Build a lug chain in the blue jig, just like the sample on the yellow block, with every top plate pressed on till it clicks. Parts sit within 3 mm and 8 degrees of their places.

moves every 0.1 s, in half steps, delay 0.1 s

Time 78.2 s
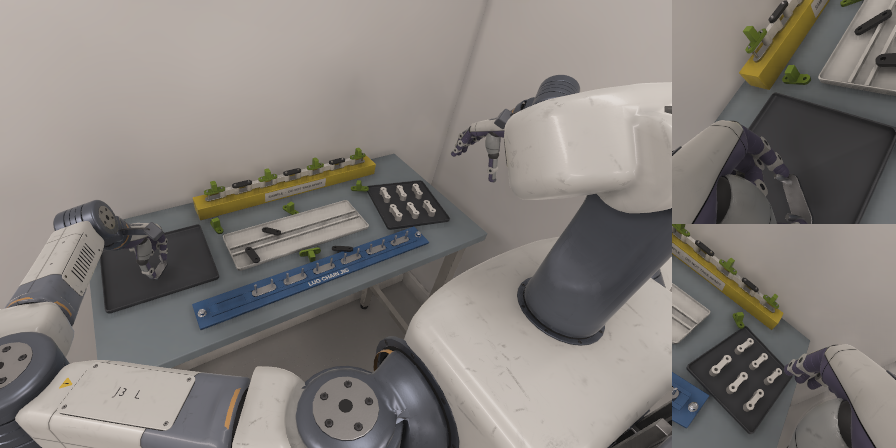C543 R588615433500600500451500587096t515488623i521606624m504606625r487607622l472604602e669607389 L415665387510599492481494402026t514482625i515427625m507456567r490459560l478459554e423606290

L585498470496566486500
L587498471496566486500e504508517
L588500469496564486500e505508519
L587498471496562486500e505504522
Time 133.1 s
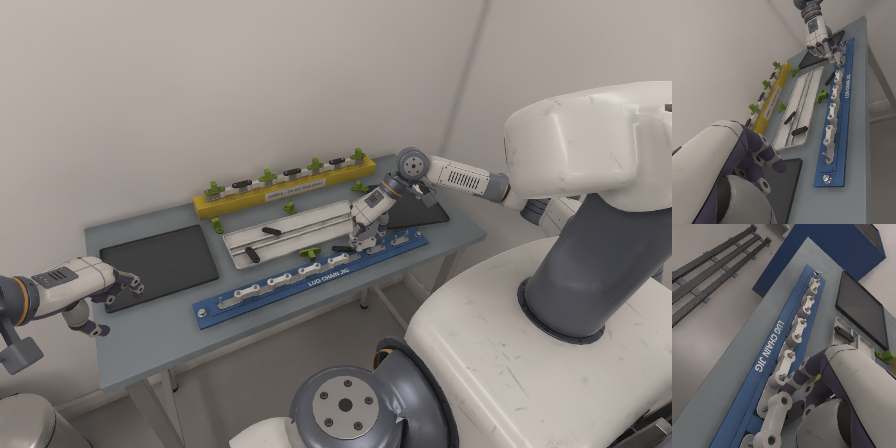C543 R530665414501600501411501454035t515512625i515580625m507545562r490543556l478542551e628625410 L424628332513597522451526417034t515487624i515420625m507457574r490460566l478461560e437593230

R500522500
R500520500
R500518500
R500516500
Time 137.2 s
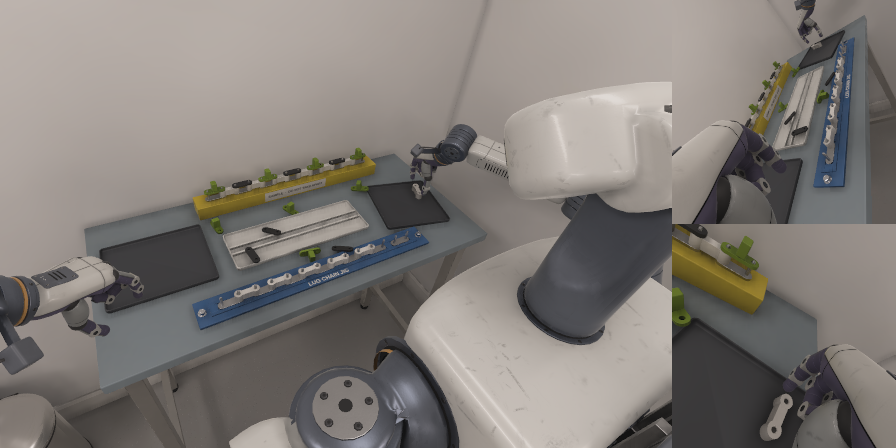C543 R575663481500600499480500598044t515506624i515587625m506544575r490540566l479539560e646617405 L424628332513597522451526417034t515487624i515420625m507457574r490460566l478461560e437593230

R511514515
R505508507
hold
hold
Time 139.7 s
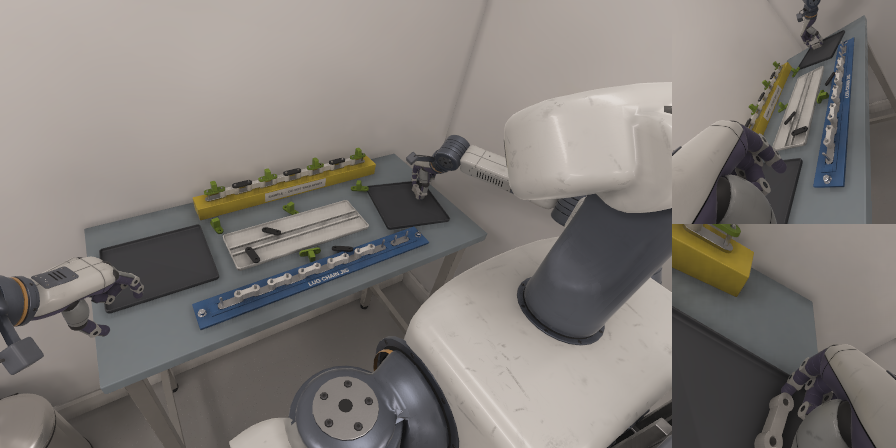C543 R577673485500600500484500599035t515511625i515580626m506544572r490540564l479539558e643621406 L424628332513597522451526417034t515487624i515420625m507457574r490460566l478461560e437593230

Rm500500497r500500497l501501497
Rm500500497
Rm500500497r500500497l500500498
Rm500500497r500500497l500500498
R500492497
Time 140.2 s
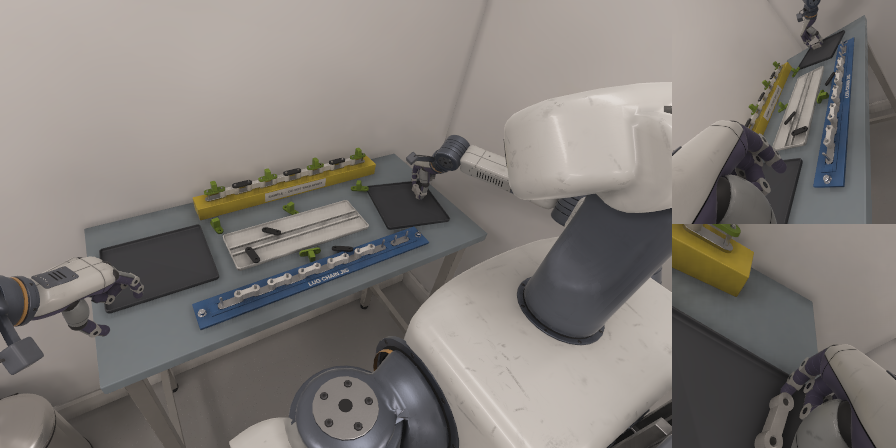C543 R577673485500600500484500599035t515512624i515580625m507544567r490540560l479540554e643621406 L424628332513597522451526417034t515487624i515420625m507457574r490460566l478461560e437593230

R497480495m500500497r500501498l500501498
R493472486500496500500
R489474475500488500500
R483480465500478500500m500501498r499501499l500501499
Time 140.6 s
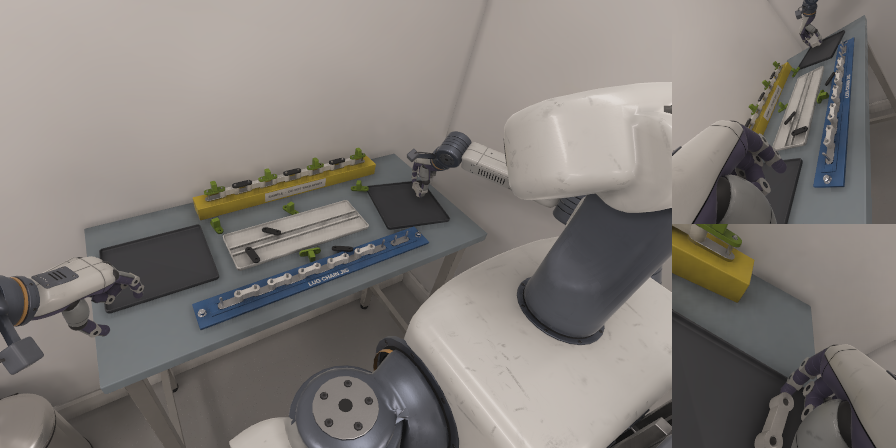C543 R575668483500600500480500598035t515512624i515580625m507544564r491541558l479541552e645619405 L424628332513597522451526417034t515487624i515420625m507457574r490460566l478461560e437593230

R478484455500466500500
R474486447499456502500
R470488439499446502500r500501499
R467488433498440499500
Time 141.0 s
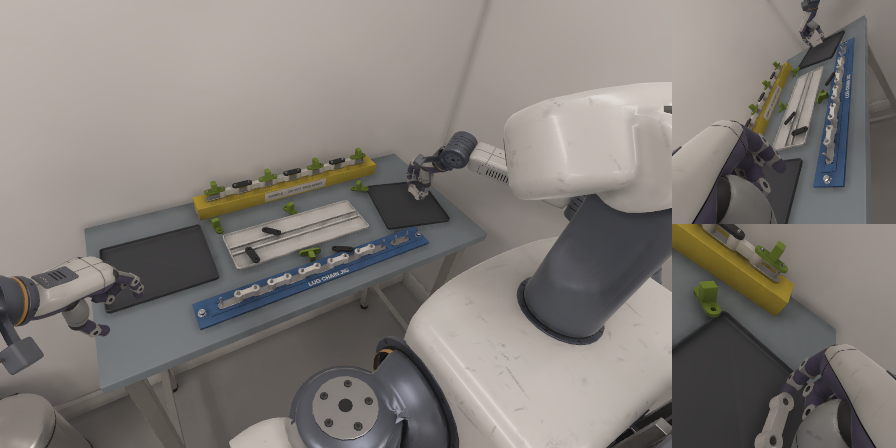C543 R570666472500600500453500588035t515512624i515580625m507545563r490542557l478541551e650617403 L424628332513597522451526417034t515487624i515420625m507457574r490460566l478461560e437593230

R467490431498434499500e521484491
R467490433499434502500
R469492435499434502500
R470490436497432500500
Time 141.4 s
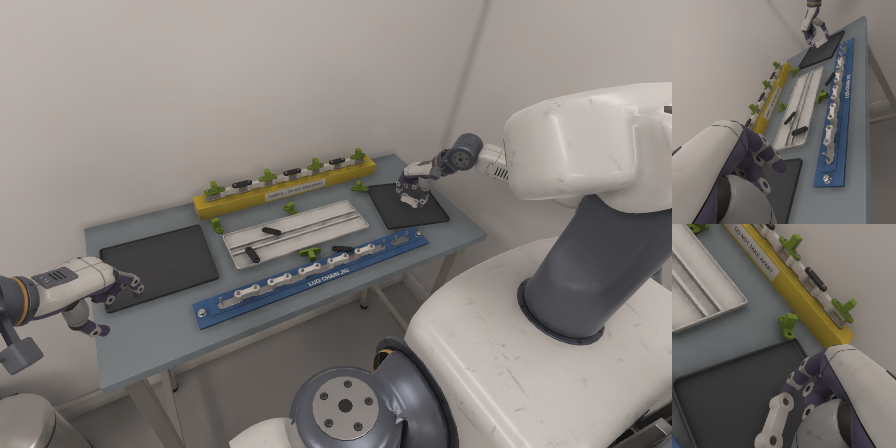C543 R564664458501600500418500557035t515512624i515580625m507545563r490542556l478541551e653615401 L424628332513597522451526417034t515487624i515420625m507457574r490460566l478461560e437593230

R469490437498432499500
R469490437499434502500
R467492436499434502500
R467492433497432500500
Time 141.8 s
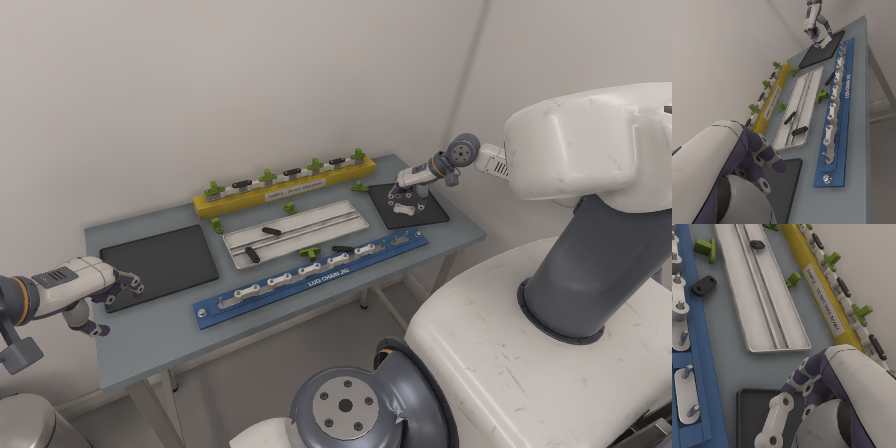C543 R557662445501600500401501514035t515512624i515580625m507545563r490542556l478541551e651616402 L424628332513597522451526417034t515487624i515420625m507457574r490460566l478461560e437593230

R467490431498432499500
R469490435498438499500
R469494437498446499500e467504517
R472498446497456500500
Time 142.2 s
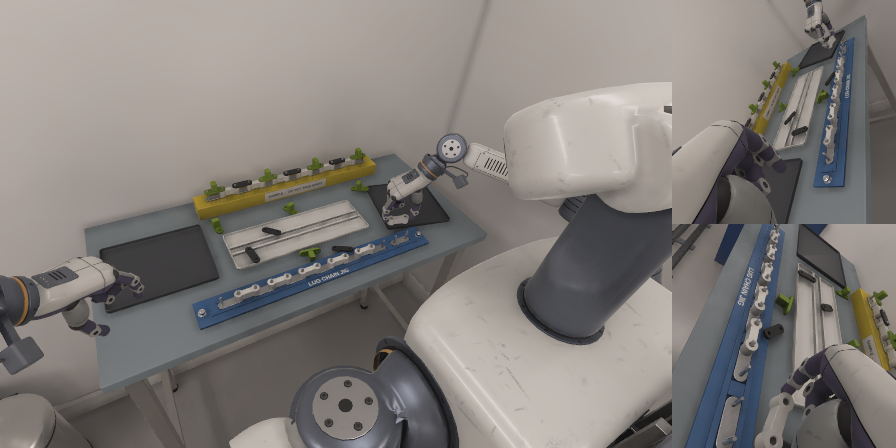C543 R551660431501600500405501470035t515512624i515580625m507545563r490542556l478541551e645618406 L424628332513597522451526417034t515487624i515420625m507457574r490460566l478461560e437593230

R479500454500464500500
R483508465500476500500
R488516474
R493518486497496500500
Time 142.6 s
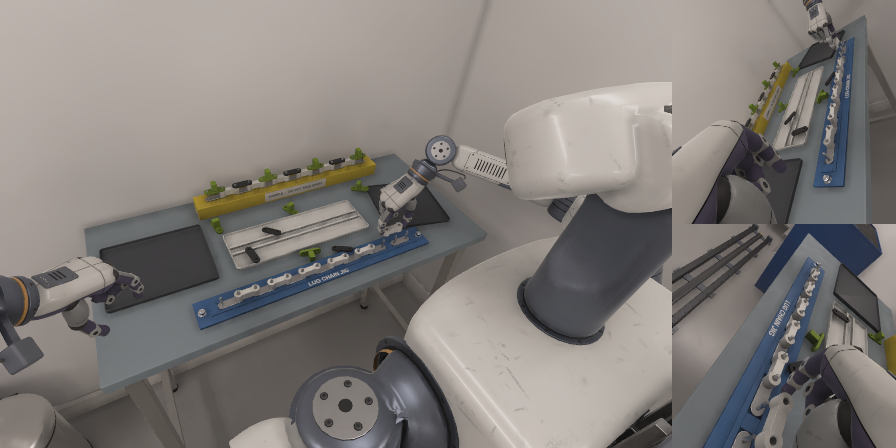C543 R547661423501600500412501453035t515512624i515580625m507545563r490542556l478541551e641620407 L424628332513597522451526417034t515487624i515420625m507457574r490460566l478461560e437593230

hold
R500502500
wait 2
R502504501
R502508501
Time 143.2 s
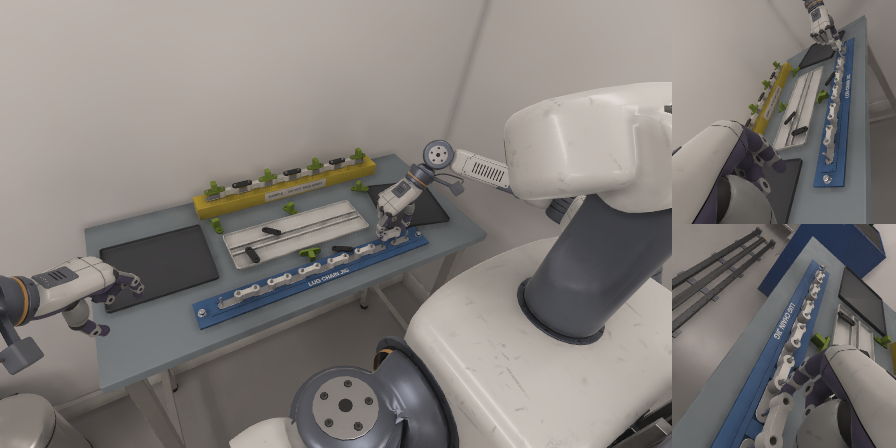C543 R547662423501600499412501452035t515512624i515580625m507545563r490542556l478541551e641621407 L424628332513597522451526417034t515487624i515420625m507457574r490460566l478461560e437593230

R500512503
R502514501
R500518500
R500520500
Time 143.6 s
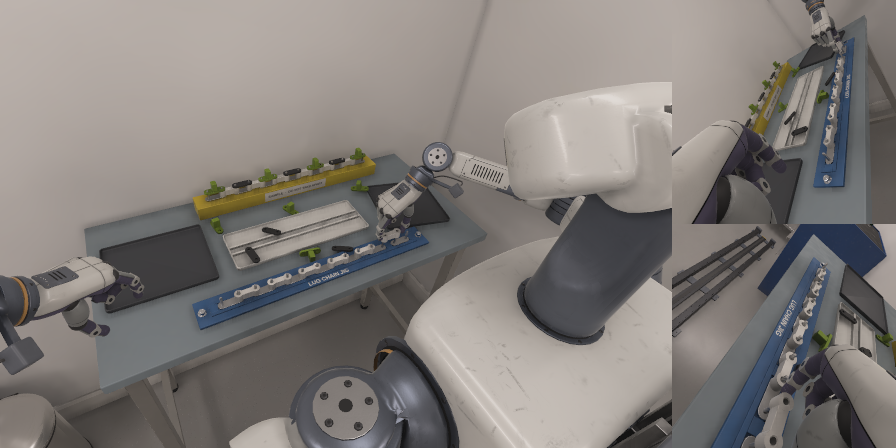C543 R547665423501600499412501452035t515512624i515580625m507545563r490542556l478541551e641622407 L424628332513597522451526417034t515487624i515420625m507457574r490460566l478461560e437593230

R500520500
R500520500
R500518500
R500516500
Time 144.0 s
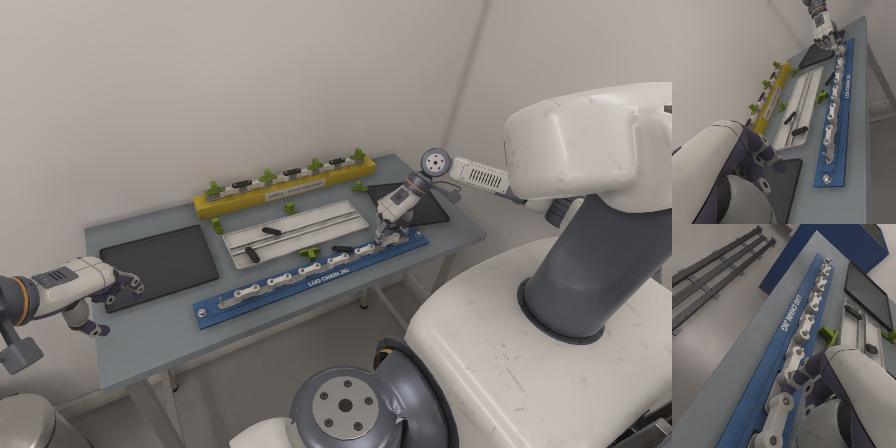C543 R547669423501600499412501452035t515512624i515580625m507545563r490542556l478541551e641623406 L424628332513597522451526417034t515487624i515420625m507457574r490460566l478461560e437593230

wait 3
Rt500504500i500495500
Rt500501500i500500501
Rt500498500i500502500
Rt500496500i500504500
Rt500494500i500506499m500499503r500499502l500499501
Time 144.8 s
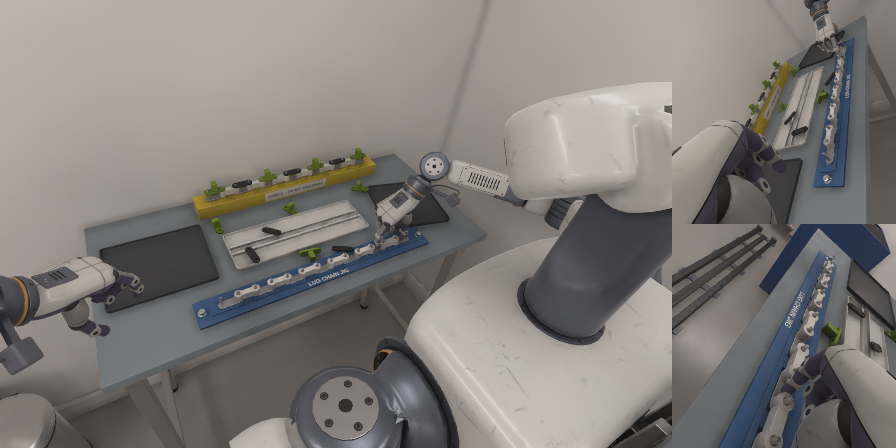C543 R547671423501600499412501452038t515510624i515582626m507545563r490542556l478541551e641624406 L424628332513597522451526417034t515487624i515420625m507457574r490460566l478461560e437593230

Rm500499507r500497503l500499504
Rt500498500i500503500m500498507r500499506l500499503
Rm500499507r500499504l501499506
R497492500m500500505r500500503
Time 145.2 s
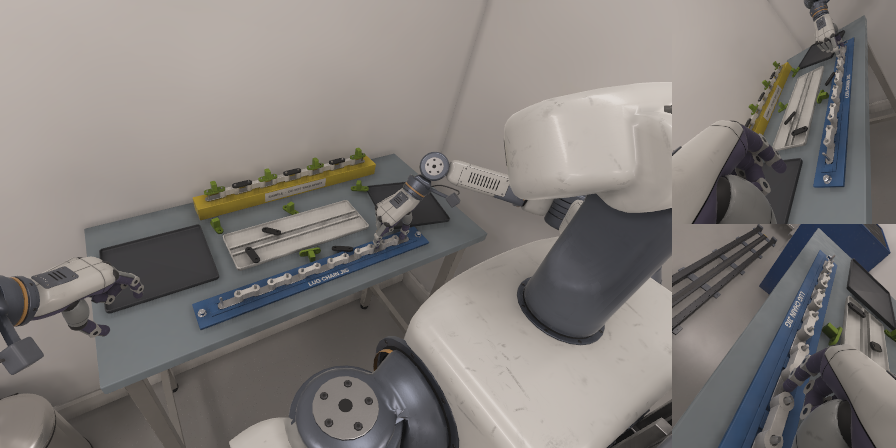C543 R547671423501600499412501452045t515506624i515587625m507543570r490540561l478540554e641624406 L424628332513597522451526417034t515487624i515420625m507457574r490460566l478461560e437593230

R492480504r500500502
R478466510r500500502l500500502
R459462518r500500502
R445464525r500500502
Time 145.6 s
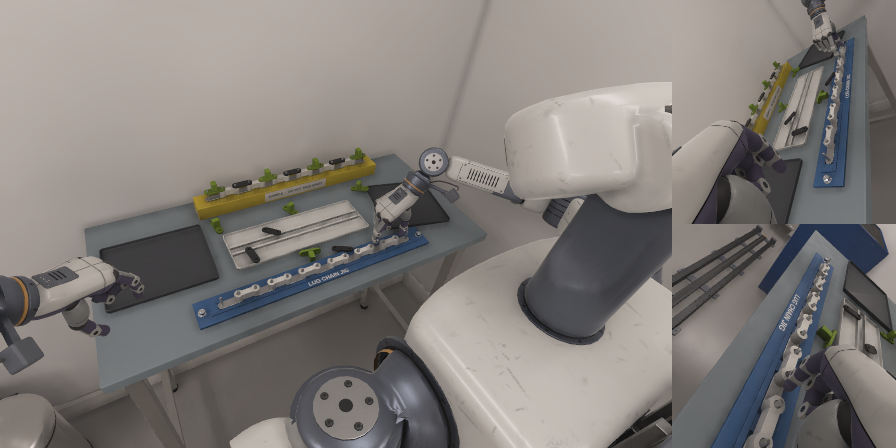C543 R544666425501600500412501452044t515506624i515587625m507544574r490540564l479540559e636623408 L424628332513597522451526417034t515487624i515420625m507457574r490460566l478461560e437593230

R438470527r500500502
R448478524
R461486519500500500500
R475492511
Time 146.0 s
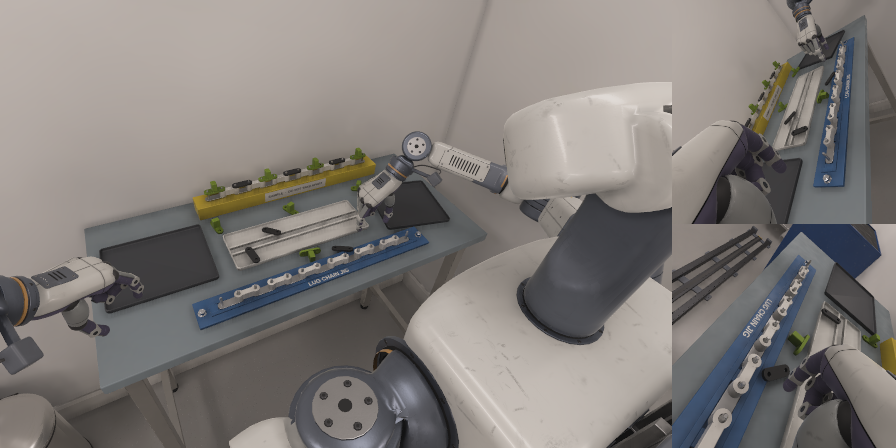C543 R533660430501600499412501452044t515506624i515587625m507544574r490540566l479540559e625622412 L424629332513597522451526417034t515487624i515420625m507457574r490460566l478461560e437593230

hold
hold
hold
R485500508500508500500t500506500i500495500e493494502
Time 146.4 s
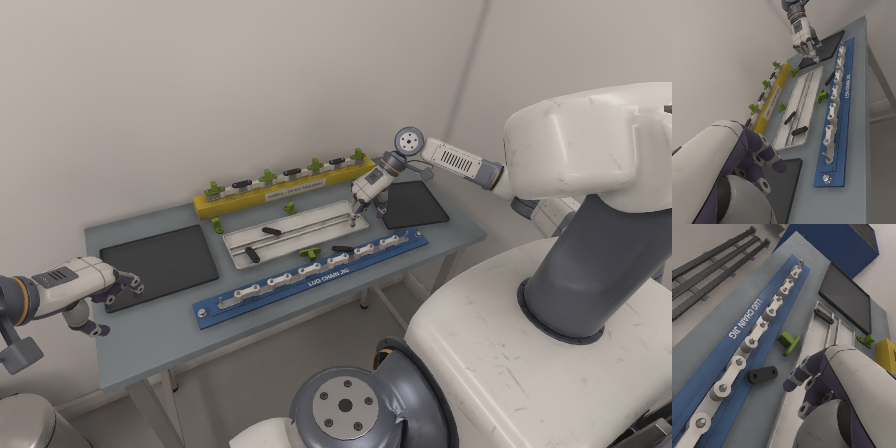C543 R530660431501600499412501452044t515506624i515587625m507544574r490540566l479540559e623622413 L424628332513597522451526417034t515487624i515420625m507457574r490460566l478461560e437593230

R467502517500518503500t500512500i500488500e483494504
R450502523502530504500
R440504525501538506500t500510500i500488500
R430502530502548507500t500509500
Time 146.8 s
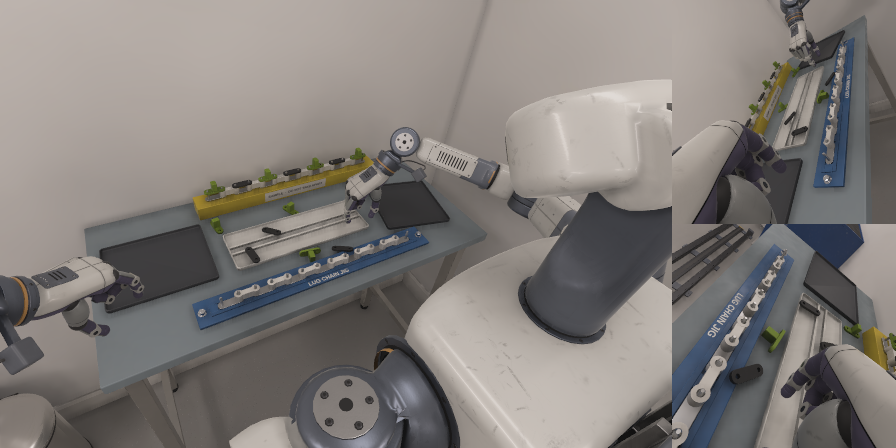C543 R523660434499600499406499466028t515516624i515576626m507544574r490540566l479540559e618621414 L424628332513597522451526417034t515487624i515420625m507457574r490460566l478461560e437593230

R425504534504556508500t500509500i500494500
R422504537504562508500t500498500
R421504535502562510500t500503499i500492499m500500499r500500499l500500499
R418504536502562510500t500502500i500497500m500500501r500501500l500499500
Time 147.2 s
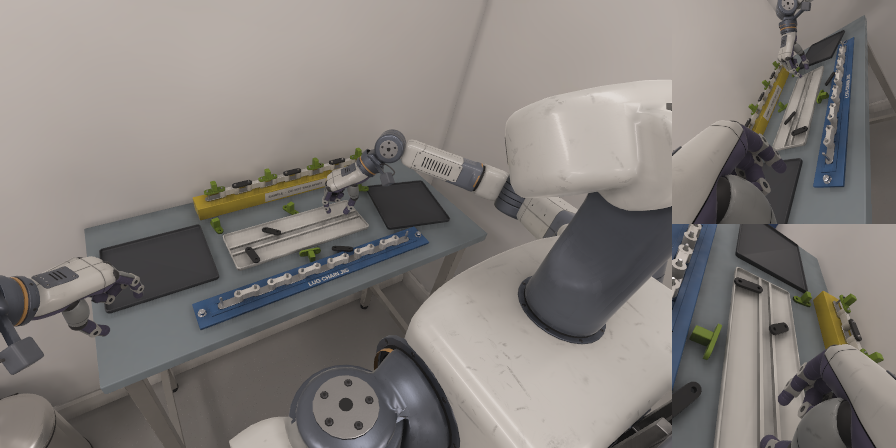C543 R508661441495600502400495505019t515522625i515570626m507544574r490540566l479540559e610622414 L424628332513597522451526417034t515487624i515420625m507457574r490460566l478461560e437593230

R418504536505562509500t500505499i500496499m499500500
R423504532504558508500t500502500i500502500m500500501r500500501
R430504530505550507500
R440506528503540505500
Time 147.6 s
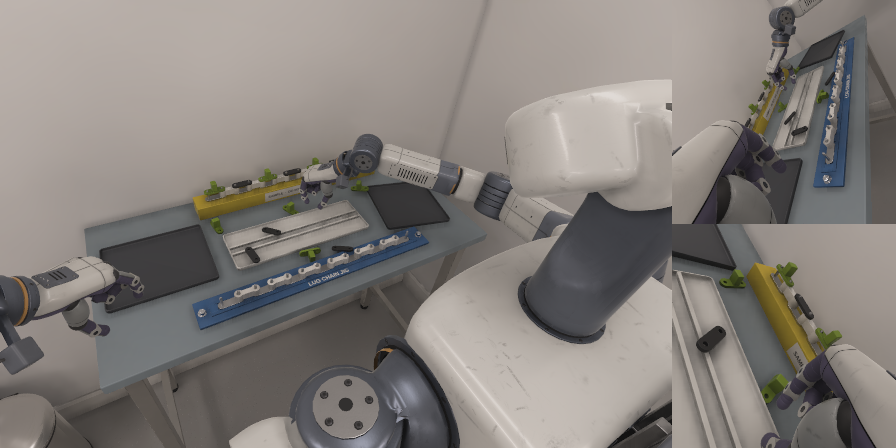C543 R492662448491599506411489544013t515526624i515566625m506543574r490540566l478539559e596624413 L424628332513597522451526417034t515487624i515420625m507457574r490460566l478461560e437593230

R450510523503530505500
R465514517503518503500
R478518510502510501500
R491512505
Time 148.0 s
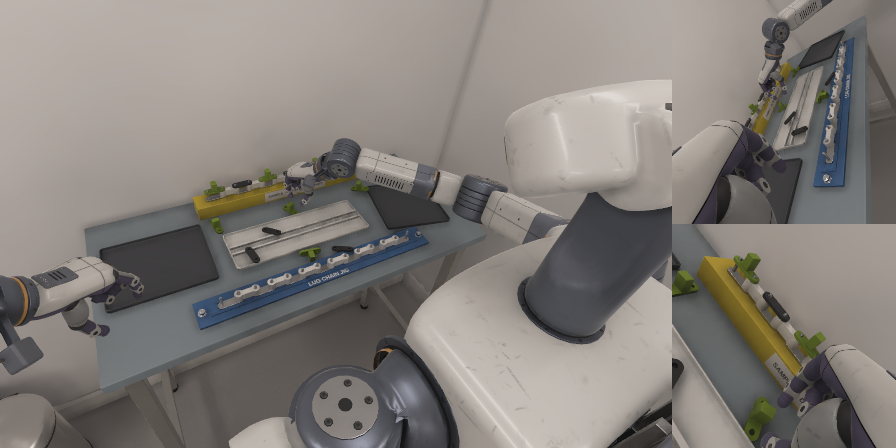C543 R482664453490599509421486559014t515526624i515567625m507544574r490540566l478539559e586625411 L424628332513597522451526417034t515487624i515420625m507457574r490460566l478461560e437593230

hold
R500500500
hold
hold
R494502508495500493500
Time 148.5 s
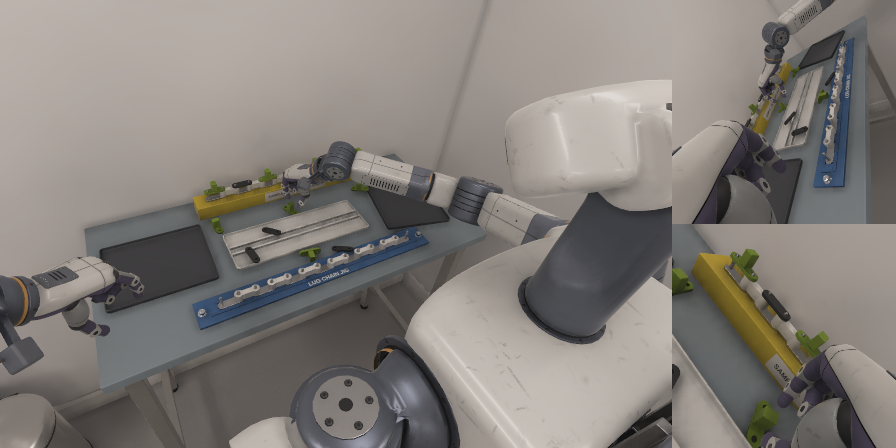C543 R482665453489599510421486560014t515526624i515567625m507544574r490540566l478539559e586625411 L424628332513597522451526417034t515487624i515420625m507457574r490460566l478461560e437593230

R487504513489500488500
R484504513486500486500
R485506511489500485500
R491512508492502491500
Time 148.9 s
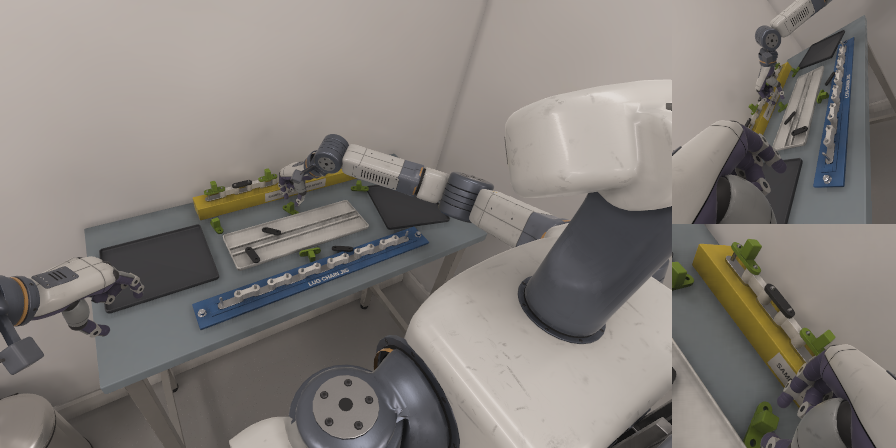C543 R479666455499600502421498561014t515526624i515567625m507544574r490540566l478539559e577621409 L424628332513597522451526417034t515487624i515420625m507457574r490460566l478461560e437593230

R496520502
R500524500
R503524500e502504501
R502522501
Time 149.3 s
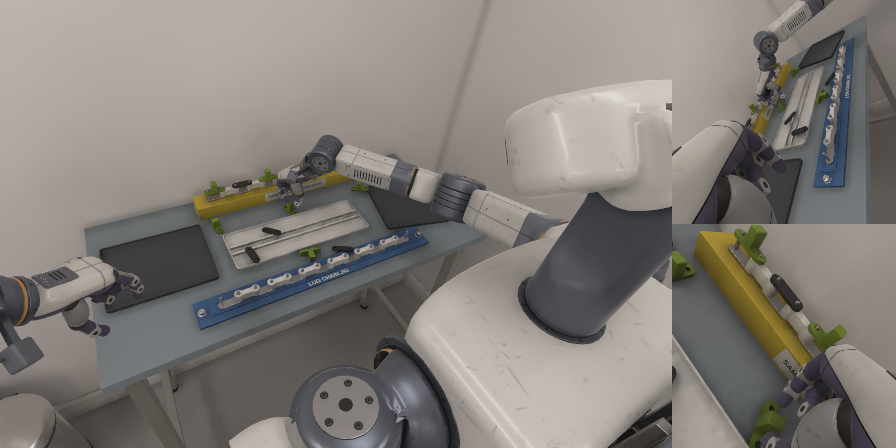C543 R479671455500600500421500562014t515526624i515567625m507544574r490540566l478539559e574622408 L424628332513597522451526417034t515487624i515420625m507457574r490460566l478461560e437593230

R500516500
hold
R500504500
hold
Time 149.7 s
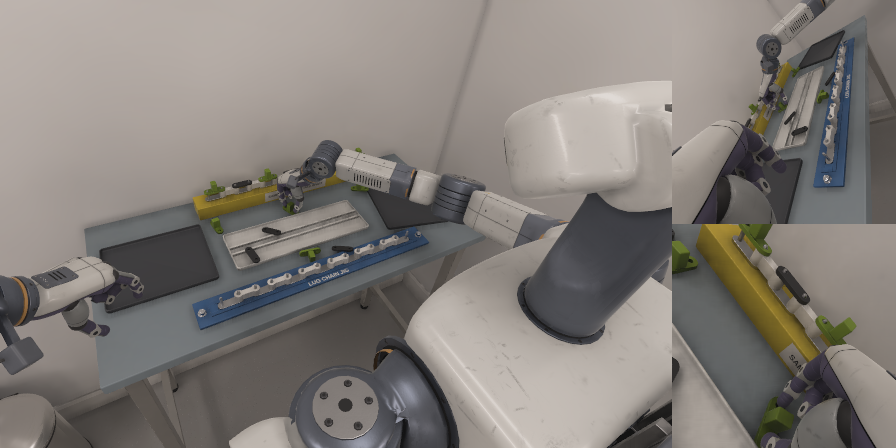C543 R479673456500600500421500562014t515526624i515567625m507544574r490540566l478539559e574622408 L424628332513597522451526417034t515487624i515420625m507457574r490460566l478461560e437593230

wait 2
Rt500504500i500496500
hold
Ri500496500
Rt500503500i500496500
Rt500503500i500496500
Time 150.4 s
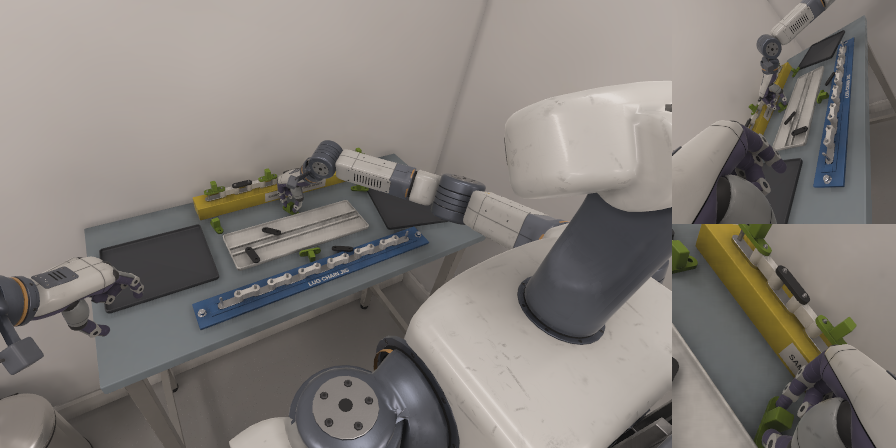C543 R479673456500600500421500562009t515530624i515564625m507543574r490540566l478539559e574622408 L424628332513597522451526417034t515487624i515420625m507457574r490460566l478461560e437593230

Rt500503500i501496500
Rt500503500i501496500
Rt500503500i501496500
Rt500499500i500499500
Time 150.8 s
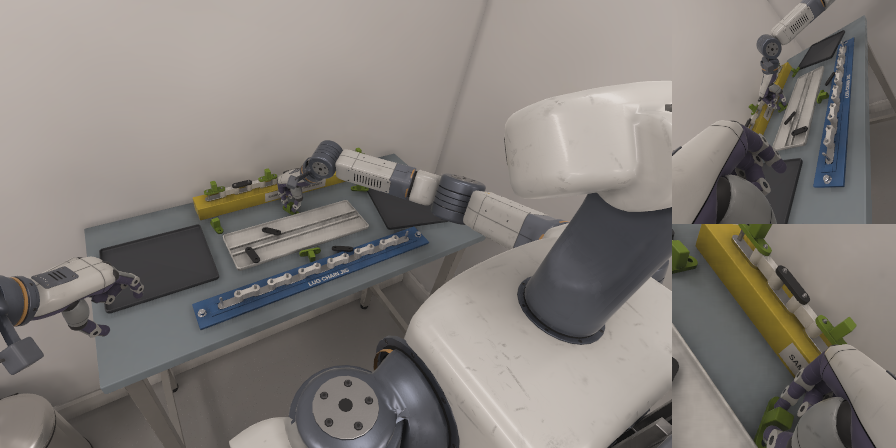C543 R479673456500600500421500562004t515533624i516560626m507543574r490540566l478539559e574622408 L424628332513597522451526417034t515487624i515420625m507457574r490460566l478461560e437593230

Rt500509497i501490496m500500499r500500498l501501499
Rt502520492i503480491m500500497r500500497l501501498
Rt503528489i505475488l501500497
Rm500500497r500500497l501500497
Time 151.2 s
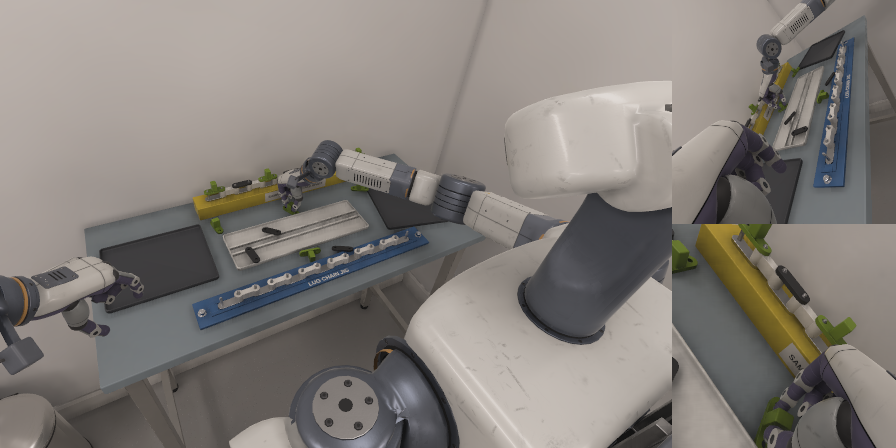C543 R479673456500600500421500562001t515534624i516557625m507544572r490540564l479540558e574622408 L424628332513597522451526417034t515487624i515420625m507457574r490460566l478461560e437593230

Rm500500497r500500497
Rm500500497r500500497l500500498
Rm500500497r500500497l500500498
hold
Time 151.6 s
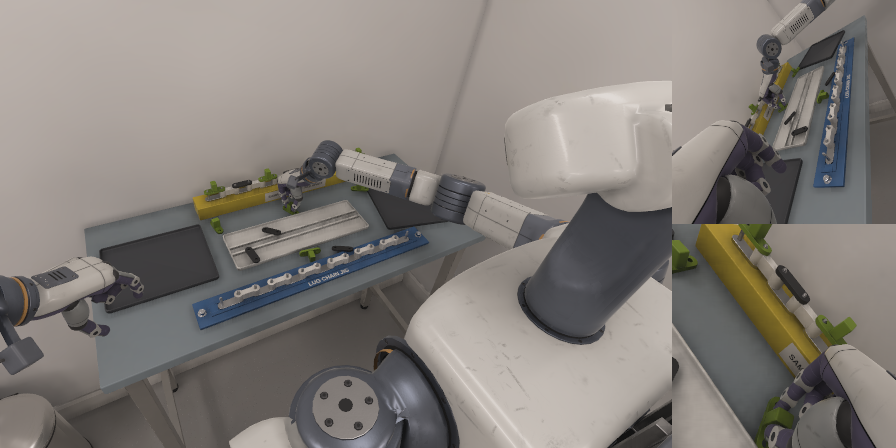C543 R479673456500600500421500562001t515534624i516557625m507544569r490540561l479539555e574622408 L424628332513597522451526417034t515487624i515420625m507457574r490460566l478461560e437593230

R500496500m500500497r500501497l500501498
R501486498
R504472495500498500500
R513464487500492500500m500500497r499501498l500501498
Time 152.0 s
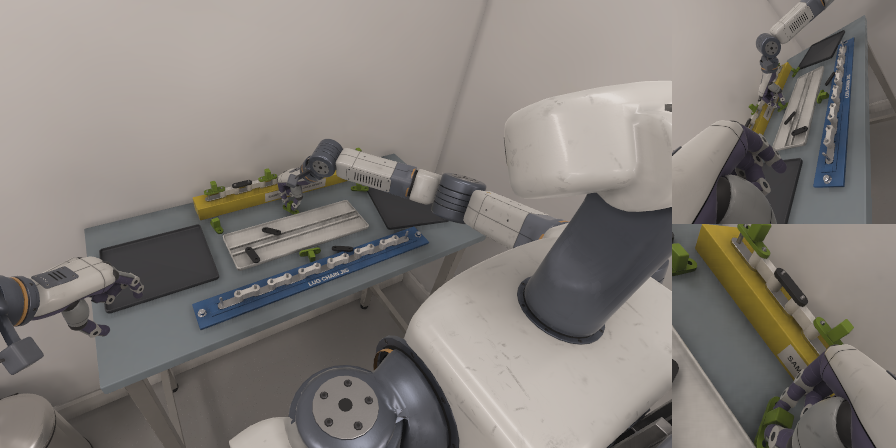C543 R479670455500600500421500561001t515535624i516557625m507544566r491541558l479540553e575621409 L424628332513597522451526417034t515487624i515420625m507457574r490460566l478461560e437593230

R523462475500484500500
R537466458500474500500
R549474447499464502500m500501499r500502499l500501499
R560482435499454502500
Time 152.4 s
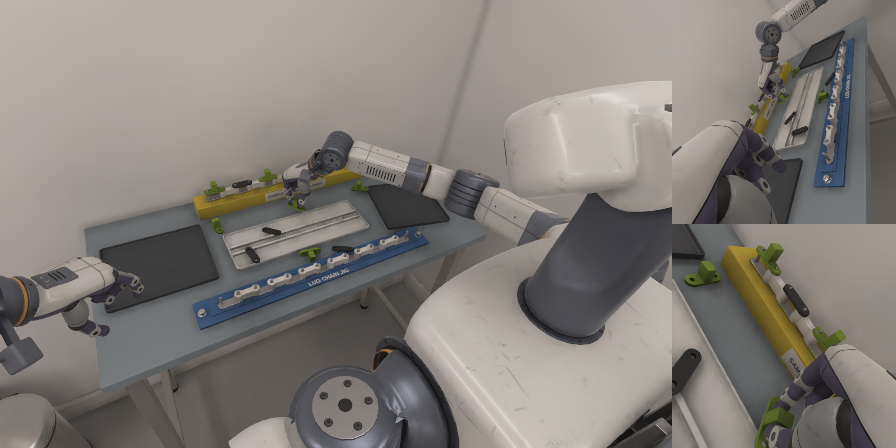C543 R486663448500600500412499547001t515535624i516557625m507544563r490542556l478541551e587622412 L424628332513597522451526417034t515487624i515420625m507457574r490460566l478461560e437593230

R567486426499444502500
R571488421497438500500e584504508
R574488421497436500500
R572490420497434500500
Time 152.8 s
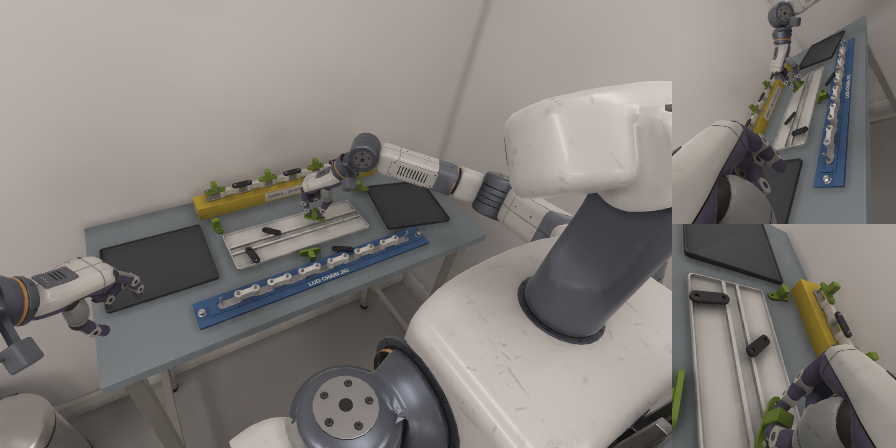C543 R500661432499600500400499508001t515535624i516557625m507545563r490543556l478542550e604623414 L424628332513597522451526417034t515487624i515420625m507457574r490460566l478461560e437593230

R572490420497434500500
R569492424497442500500
R562492432497452500500
R554498441497460500500
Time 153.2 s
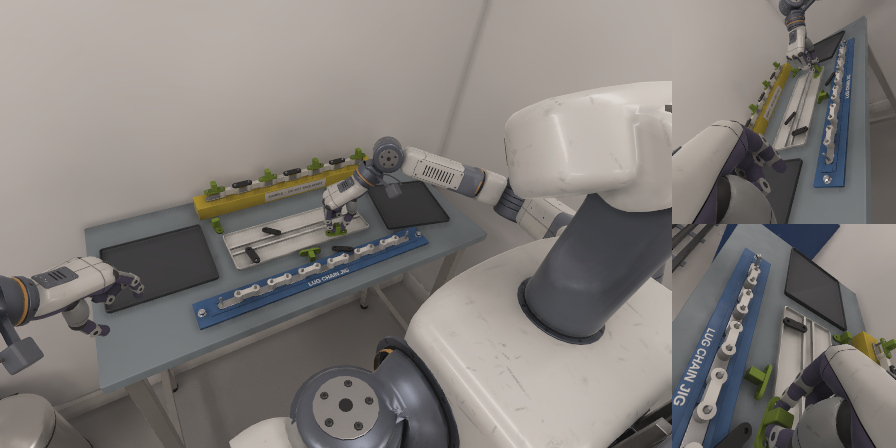C543 R514659417499600499405498468001t515535624i516557625m507545563r490543556l478542550e616625413 L424628332513597522451526417034t515487624i515420625m507457574r490460566l478461560e437593230

R543504452497470500500
R528512466498482499500
R517518480
R508514491
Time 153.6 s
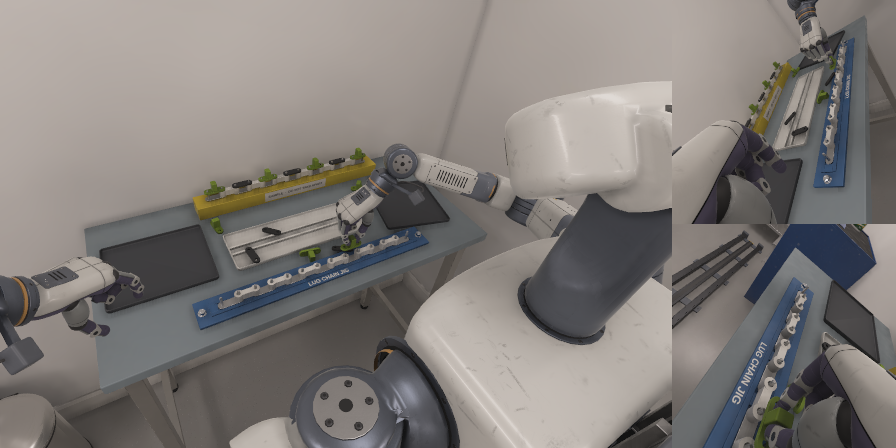C543 R521661409499600499411498454001t515535624i516557625m507545563r490543556l478542550e621626412 L424628332513597522451526417034t515487624i515420625m507457574r490460566l478461560e437593230

hold
hold
hold
R500504503500502500500
R500510503
